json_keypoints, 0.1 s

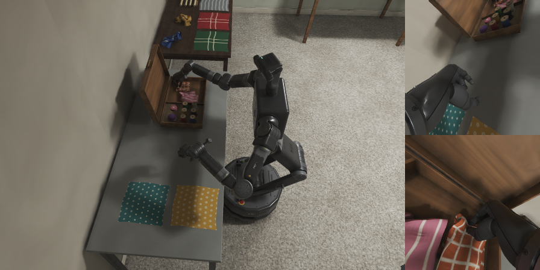R 623 -501 828, -1 0 -100, 100 -7 -1, 0, tips 15 35 124, 17 50 125, 6 45 63, -11 43 56, -22 42 51. L 458 252 952, 0 0 -100, -71 71 0, 22, tips 15 -21 125, 15 -72 126, 7 -44 74, -10 -40 66, -21 -39 59. Base. Camera 288 1175 2336, 6 -62 -78, -100 -7 -2
{"right": {"points": [624.3, -500.7, 948.3, 613.2, -500.5, 828.4, 633.2, -501.9, 828.2], "thumb": [14.8, 34.5, 124.4], "index": [16.9, 49.6, 125.1], "middle": [6.4, 44.9, 62.6], "ring": [-10.6, 42.6, 55.8], "little": [-21.9, 42.0, 50.9]}, "left": {"points": [457.8, 251.6, 1071.9, 443.3, 266.7, 951.9, 473.3, 236.9, 952.0], "thumb": [14.9, -20.7, 124.7], "index": [14.7, -72.3, 125.8], "middle": [6.6, -43.8, 73.9], "ring": [-9.7, -40.1, 66.1], "little": [-21.5, -38.8, 59.1]}, "base": [0.0, 0.0, 0.000]}

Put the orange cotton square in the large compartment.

{"right": {"points": [624.3, -500.8, 945.0, 613.1, -500.6, 825.1, 633.1, -502.0, 824.9], "thumb": [18.8, 64.5, 111.4], "index": [23.0, 21.0, 108.9], "middle": [6.4, 44.7, 63.2], "ring": [-10.8, 42.9, 55.4], "little": [-21.1, 41.2, 51.8]}, "left": {"points": [457.7, 251.5, 1072.0, 443.4, 266.5, 951.9, 473.2, 236.8, 952.0], "thumb": [15.0, -20.5, 124.8], "index": [14.6, -72.4, 125.8], "middle": [6.6, -43.7, 73.9], "ring": [-9.7, -40.1, 66.2], "little": [-21.0, -38.9, 58.9]}, "base": [0.0, 0.1, 0.000]}
